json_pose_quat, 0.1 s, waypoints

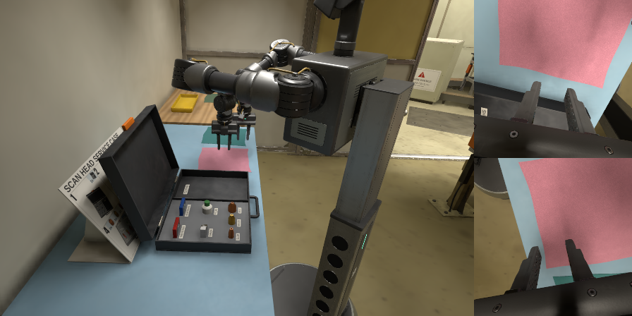R 484 -50 121, 0 0 -100, 71 70 0, 36. L 477 93 121, 0 0 -100, -74 -67 0, 35. Base. Camera -319 957 697, 56 -68 -47, -76 -65 3
{"right": {"position": [0.484, -0.050, 0.121], "rotation": [0.001, 0.386, 0.922, 0.000], "gripper": 0.036}, "left": {"position": [0.477, 0.093, 0.121], "rotation": [0.001, -0.915, 0.404, -0.002], "gripper": 0.035}, "base": [0.000, 0.000, 0.000]}

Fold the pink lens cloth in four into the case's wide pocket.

{"right": {"position": [0.567, -0.057, 0.116], "rotation": [-0.001, 0.387, 0.922, -0.002]}, "left": {"position": [0.474, 0.094, 0.114], "rotation": [0.001, -0.917, 0.400, -0.002]}, "base": [0.000, 0.000, -0.001]}
